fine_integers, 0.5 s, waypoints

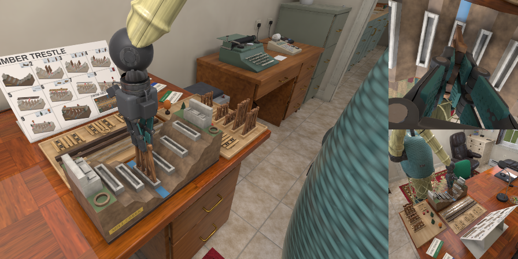R 549 163 160, 0 0 -100, 18 -98 0, 9. Base. Camera 111 330 525, 64 -50 -58, -59 -81 4
54905,16260,15983,-31255,-2857,-10,903,0,0,0

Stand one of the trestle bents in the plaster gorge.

54947,16297,15995,-31249,-2861,0,2418,7,1,1
